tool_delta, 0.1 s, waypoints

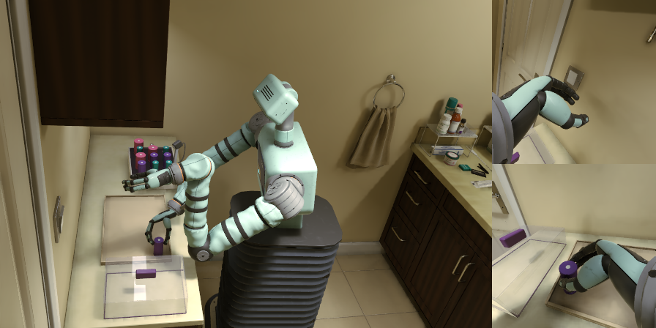R -140 1101 1189, 9 68 -73, -99 0 -13, 29, tips 13 17 105, 17 59 105, 3 58 106. L -220 801 1104, -92 33 21, 26 10 96, 31, tips 13 -17 104, 18 -61 105, 4 -61 105. Base. Camera 2013, 8 53 84, 99 -14 0

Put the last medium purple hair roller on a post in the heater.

R501500499499500501484t501511498i500494499m500497499 L500500500500500500499t500500500i500500500m500500500 B500500500
